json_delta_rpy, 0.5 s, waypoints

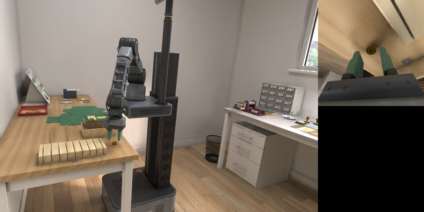R 320 385 43, 0 0 -100, 83 -55 0, 40. Base. Camera 612 1355 460, -47 -85 -23, -88 47 8

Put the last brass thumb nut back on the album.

{"arm": {"position": {"x": 1.2, "y": 0.6, "z": -25.0}, "rotation": {"roll": 0.0, "pitch": 0.0, "yaw": -0.1}}}
